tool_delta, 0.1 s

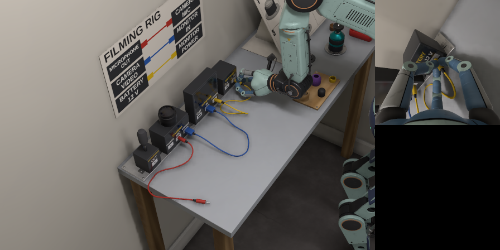R 67 1270 1387, -70 42 58, 39 90 -18, 3, tips 0 -5 142, 10 4 145, -11 5 145. Base. Camera 1309, -7 73 68, 100 9 0

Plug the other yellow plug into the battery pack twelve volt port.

R499495510500500500524t500517489i466485471m534484471 B500500500
